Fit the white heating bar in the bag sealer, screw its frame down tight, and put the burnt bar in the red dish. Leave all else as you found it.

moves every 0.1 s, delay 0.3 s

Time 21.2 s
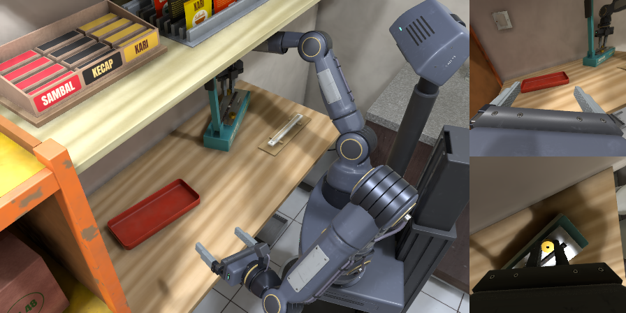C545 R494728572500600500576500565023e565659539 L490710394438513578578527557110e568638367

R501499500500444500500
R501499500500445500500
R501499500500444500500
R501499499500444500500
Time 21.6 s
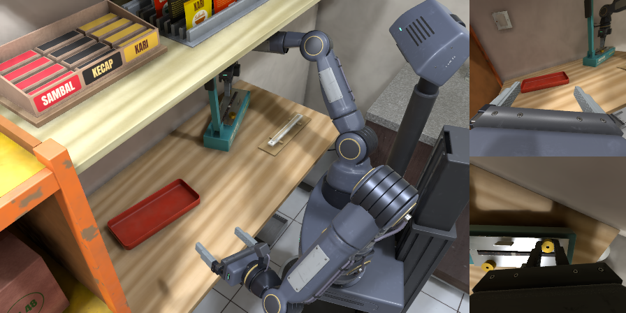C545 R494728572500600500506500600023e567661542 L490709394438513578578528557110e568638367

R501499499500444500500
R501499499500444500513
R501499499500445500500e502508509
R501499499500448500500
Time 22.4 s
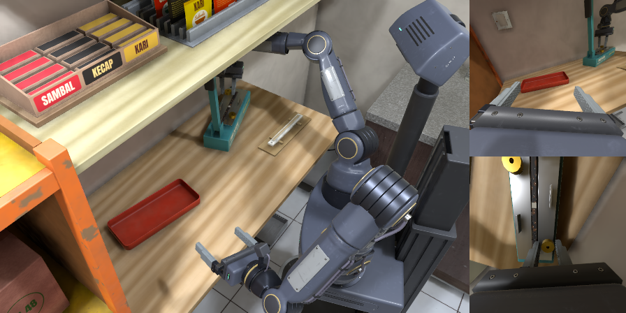C545 R494728572500600500400500505036e569665547 L490710394438513578578527557110e568638367

hold
hold
R501499500500522500500
R501499500500544500500
R501499500500555500500
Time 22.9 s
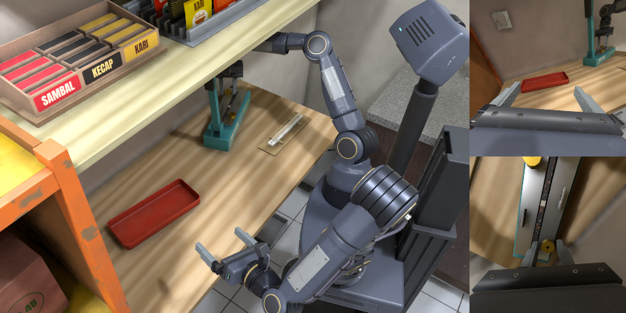C545 R494728572500600500400500494036e569665548 L490709394438513578578528557110e568638367

R500499499500555500500
R501499499500555500500
R501499499500556500500
R501500500500557500500
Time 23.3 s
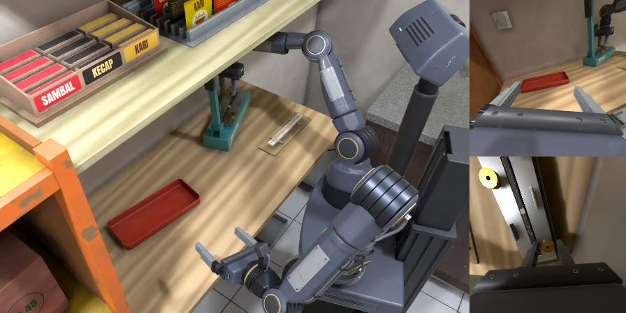C545 R494728572500600500414500551036e568664546 L490710394438513578578528557110e568638367

R501500500500556500500e497497496
R501499500500555500500
R501499500500556500500
R500499499500556500500
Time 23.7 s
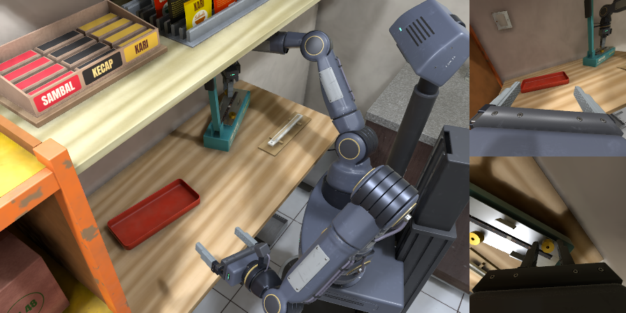C545 R494728572500600500477500597036e567662543 L490709394438513578578528557110e568638367

R501499499500556500500
R501499500500555500500
R501499500500556500500
R501499499500555500500
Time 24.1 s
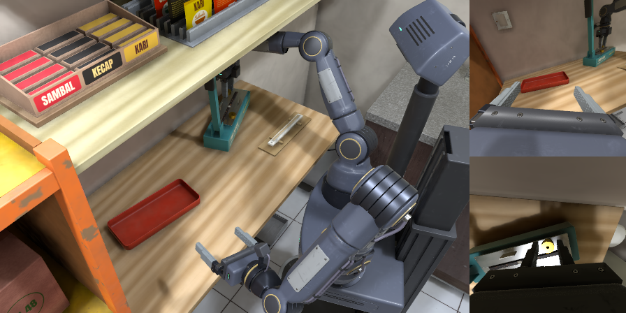C545 R494728572500600500554500584036e566660540 L490710394438513578578528557110e568638367

R501499499500556500500e497498495
R501499500500555500500
R501500500500556500500
R501500499500556500500
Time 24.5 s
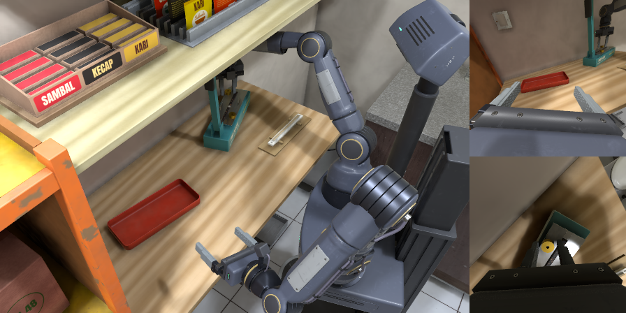C545 R494728572500600500598500520036e564658537 L490710394438513578578528557110e568638367

R501499499500556500485
R501499500500555500500
R500499500500547500500
R500499500500511500500
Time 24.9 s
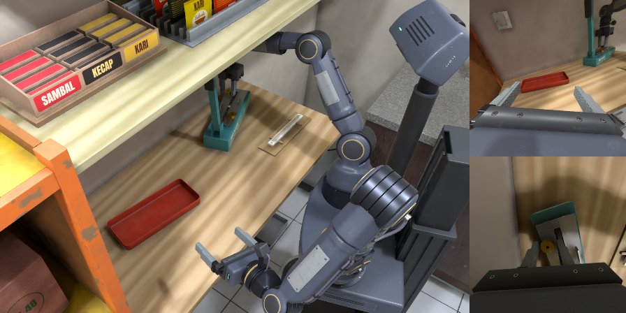C545 R494728572500600500582500443036e562657534 L490709394438513578578528557110e568638367

R501499500501471500500
R501499500500449501495
R501499500500443501500e507503510
R501499500500444500500
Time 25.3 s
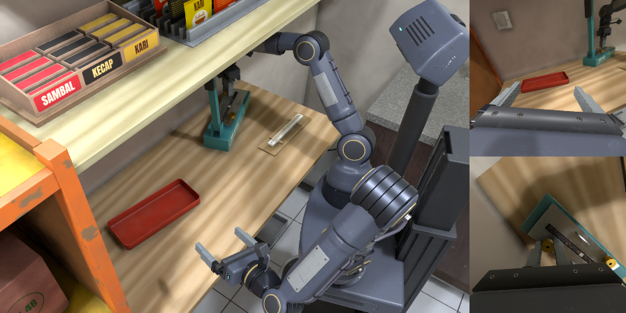C545 R494728572500600500555499416024e560657532 L490710394438513578578528557110e568638367

R501499500500444500500
R501499500500444500500
R501499500500444500500
R501499500500444501500
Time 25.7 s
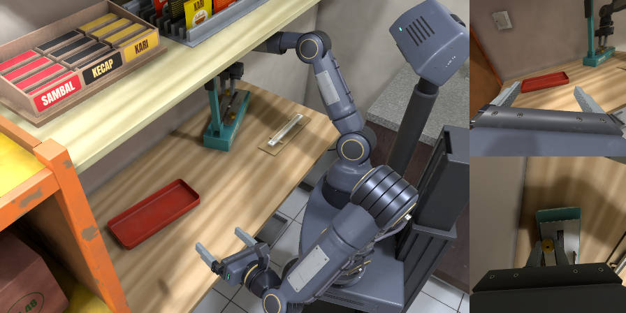C545 R494728572500600500598500480024e563658535 L490709394438513578578528557110e568638367

R501499500500445501500
R501499500500444500500
R500499500500444501500
R500499500500444501500e505506510
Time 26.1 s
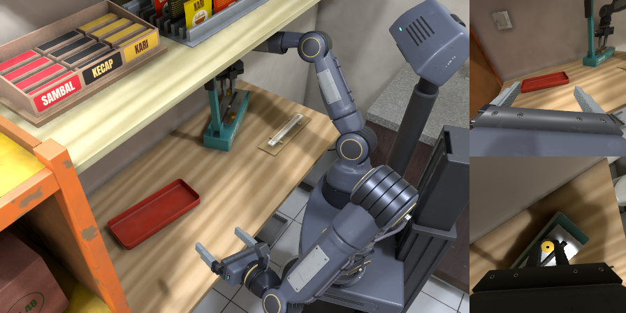C545 R494728572500600500583500556024e564659538 L490710394438513578578528557110e568638367

R500499500500444501500
R500499500500445500500
R500499500500445500500
R500499500500444500500
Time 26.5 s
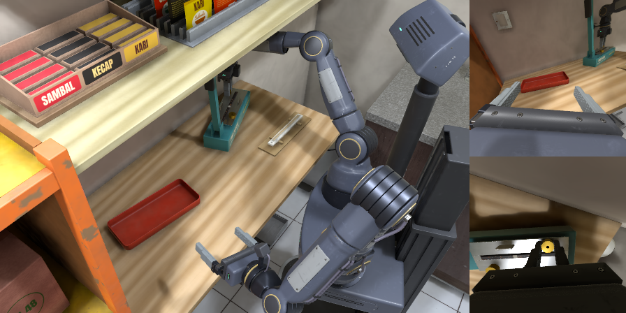C545 R495728572500600500516500599024e566661541 L490710394438513578578527557110e568638367

R500499499499445500500
R500499499499444500500
R501499499499443500512
R501499499499444500500
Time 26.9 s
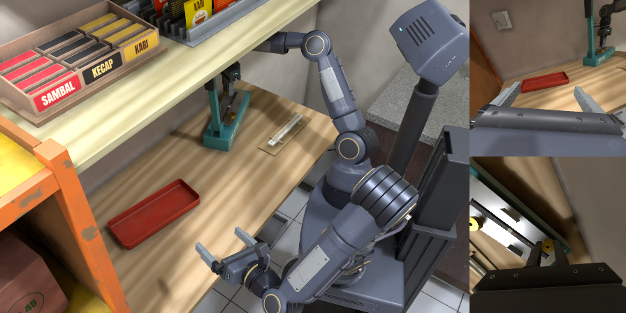C545 R494728572500600500442500581024e567662544 L490709394438513578578528557110e568638367

R501499499499448500500
R501499499499465500500
hold
R501499499500498500500
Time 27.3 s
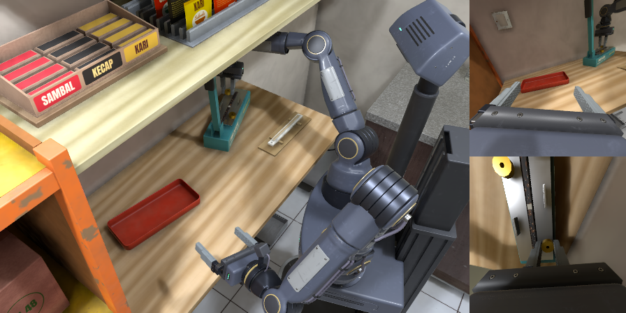C545 R494728572500600501401500515025e568664546 L490709394438513578578528557110e568638367

hold
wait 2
R500499500500523500500e499501501
R500499500500545500500
R501500500500554500500
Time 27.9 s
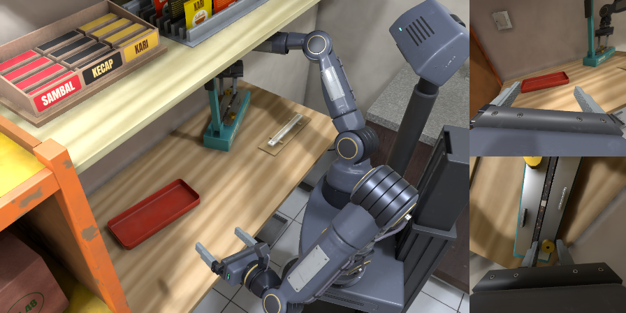C545 R494728572500600500400500493036e569665547 L490710394438513578578528557110e568638367

R501499499500555500500
R501499499500556500500
R501499499500556500500
R501500500500556500500
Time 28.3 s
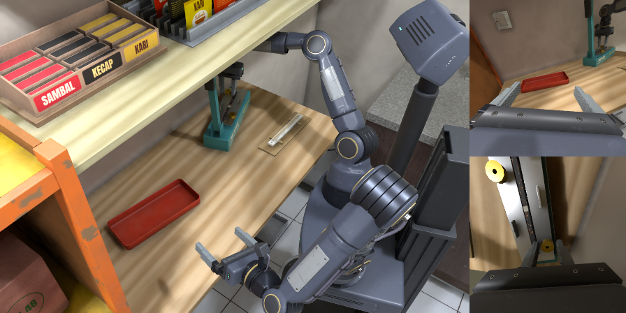C545 R494728572500600500409500542036e568664546 L490709394438513578578528557110e568638367

R501499500500556500500
R501499499500555500500
R501499499500556500500
R501499499500555500500e497498496
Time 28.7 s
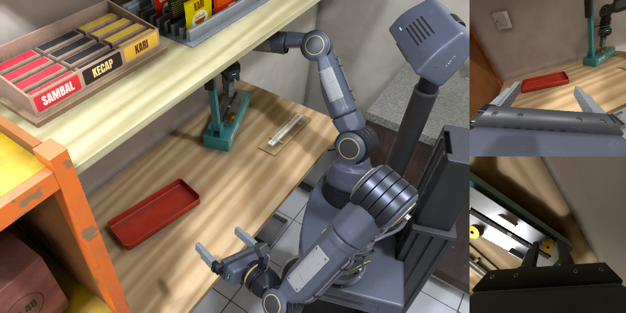C545 R494728572500600500468500595036e567662543 L490710394438513578578528557110e568638367

R501499500500555500500
R501499500500556500500
R501499500500556500500
R501499499500556500500
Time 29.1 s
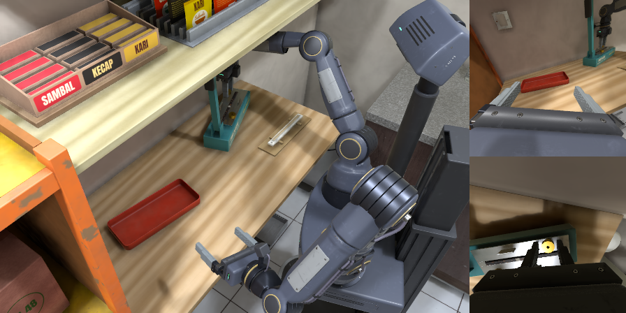C545 R494728572500600500545500589036e566660540 L490710394438513578578528557110e568638367

R501499500500555500500
R501499500500555500500
R501500500500555500500
R501500499500556500500
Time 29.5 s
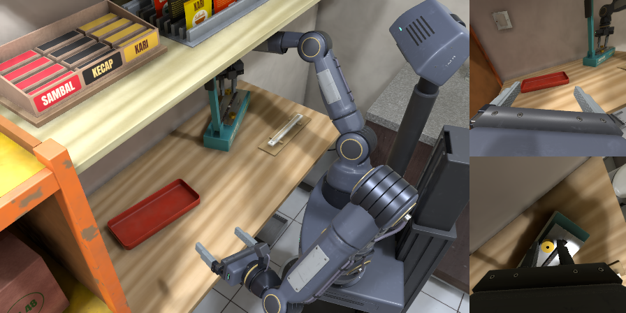C545 R494728572500600500596500529036e564658537 L490709394438513578578528557110e568638367

R501499499500556500485
R501499500500555500500e497499495
R501499500501548500500
R500499499500512500500
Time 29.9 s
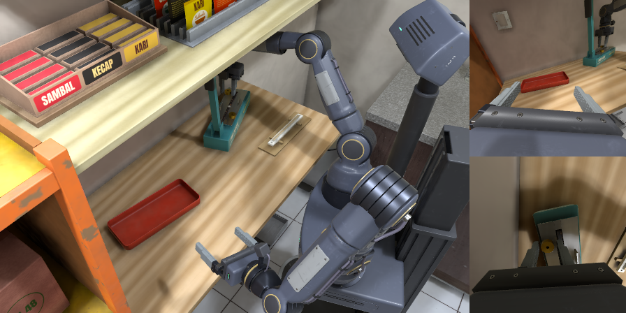C545 R494728572500600500588500452036e562657534 L490709394438513578578528557110e568638367

R500499499500471500500
R501499499500448500500
R501499499500445500500
R501499499500444500494
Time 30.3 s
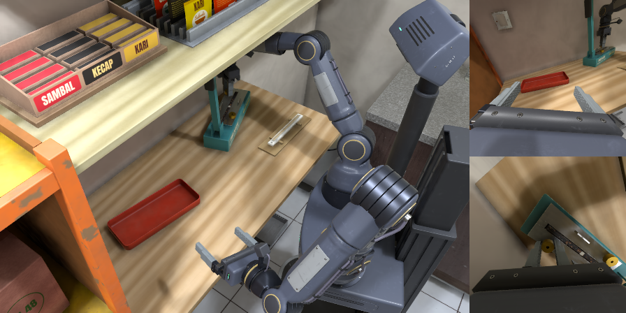C545 R494728572500600500549500413025e561657532 L490710394438513578578527557110e568638367

R501499499500445500500
R501499499500443500500
R501499499500444500500
R501499499500445500500e505505510
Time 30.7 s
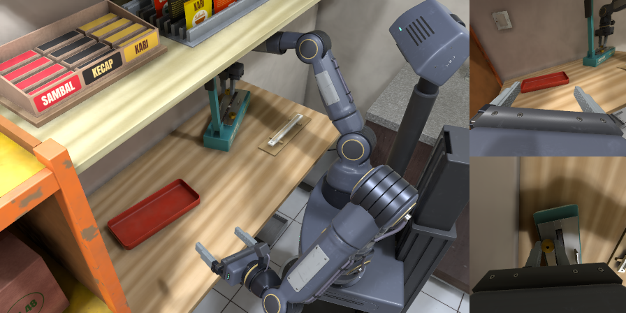C545 R494728572500600500595500470024e563657535 L490709394438513578578528557110e568638367

R501499499500444500500
R501499499500444500500
R501499499500445500500
R501499499500445500500
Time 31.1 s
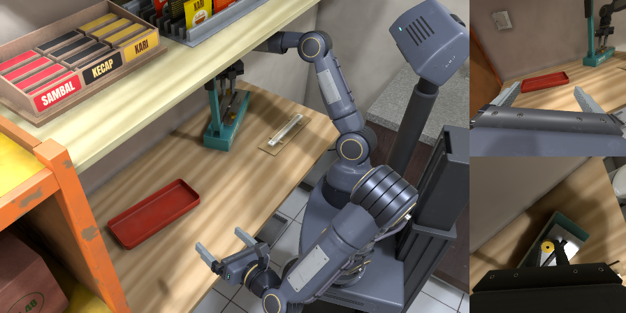C545 R494728572500600500588500548024e565659538 L490710394438513578578528557110e568638367

R501499499500444500500
R501499499500443500500
R501499499500444500500
R501499499500444500500
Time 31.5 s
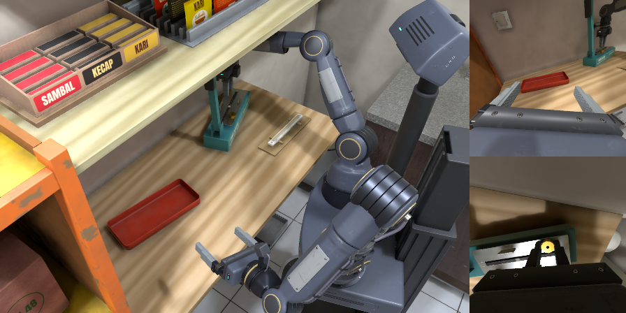C545 R494728572500600500527500596024e566660541 L490709394438513578578528557110e568638367

R501499499500445500500
R501499499500445500500e502507509
R501499499500444500511
R501499499500444500500
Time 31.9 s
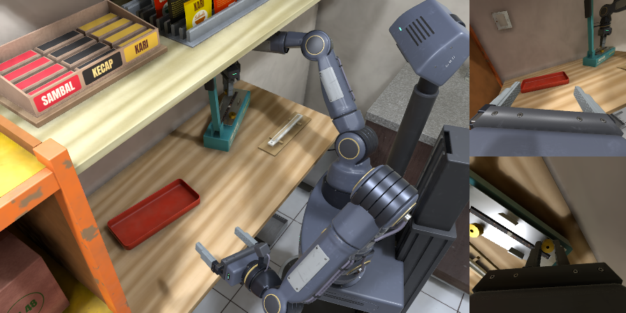C545 R494728572500600500449500586024e567662543 L490709394438513578578528557110e568638367

R501499499500447500500
R501499499500466500500
R501499499500487500500
hold
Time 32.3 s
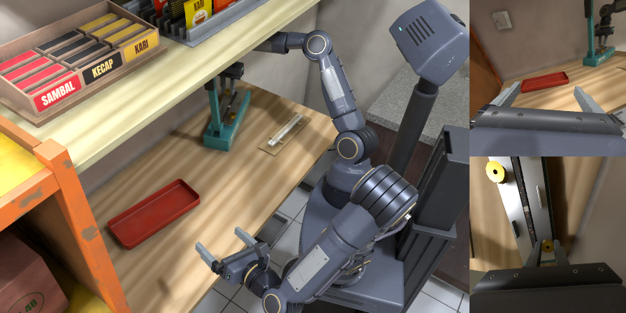C545 R494728572500600500403500524024e569664547 L490709394438513578578528557110e568638367

hold
hold
hold
R501499500500522500500
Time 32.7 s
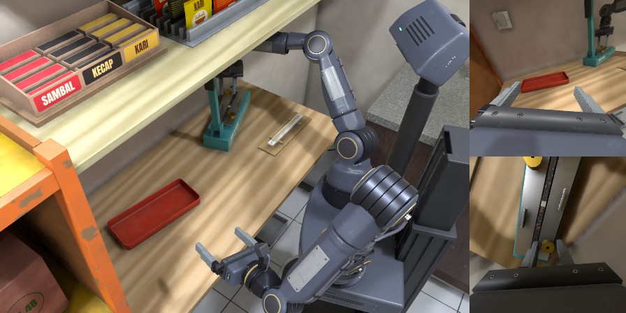C545 R494728572500600500400500494035e569665547 L490709394438513578578528557110e568638367

R501499500500545500500
R500499500501555500500
R500499499500555500500
R501499499500556500500e498497496
R501499500500555500500
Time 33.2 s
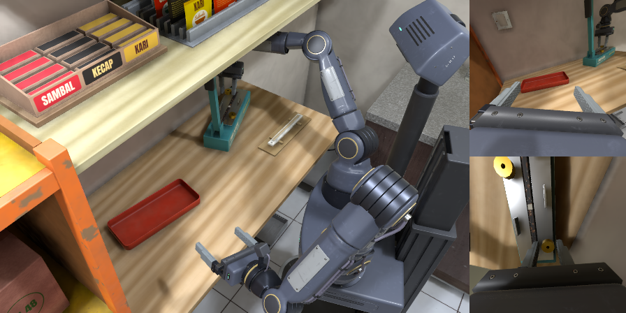C545 R494728572500600500406500533035e568664546 L490709394438513578578528557110e568638367

R501500499500556500500
R501499499500557500500
R501499500500557500500
R501499500500555500500
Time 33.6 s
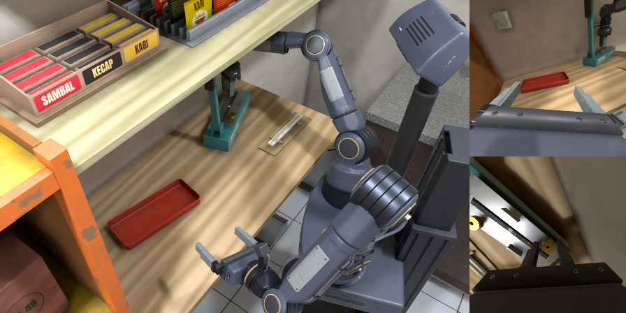C545 R494728572500600500457500590035e568662544 L490709394438513578578528557110e568638367

R501499500500556500500
R501499499500555500500
R500499499500556500500
R501499500500556500500
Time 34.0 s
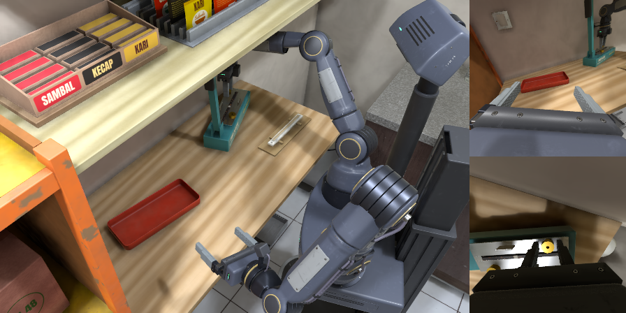C545 R494728572500600500536500593035e566660541 L490710394438513578578528557110e568638367

R501499500500556500500e498498496
R501499499500556500500
R501500500500556500500
R501500500500556500500
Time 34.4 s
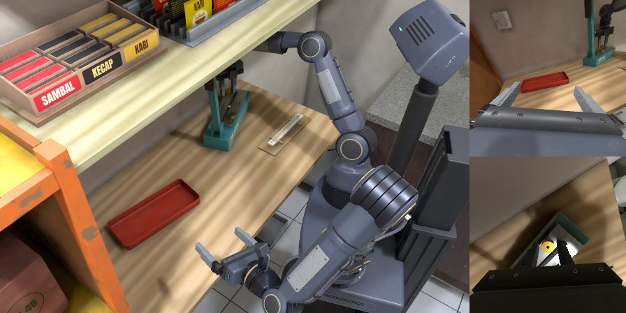C545 R494727572500600500592500539035e564659538 L490710394438513578578528557110e568638367

R501499500500556500500
R501499499500556500485
R501499499500556500500
R501499499501548500500
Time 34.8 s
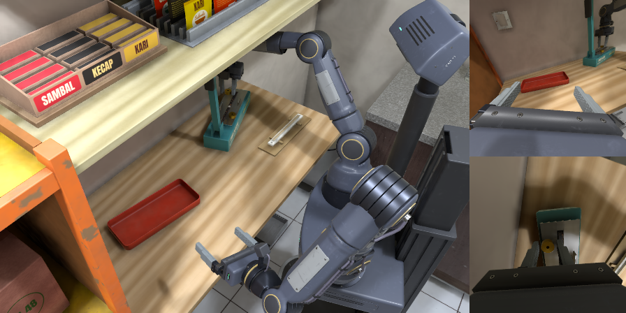C545 R494728572500600500592500461035e563658535 L490710394438513578578528557110e568638367

R501499500501512500500
R501499499500471500500
R501499499500449501500
R501499499500444501494
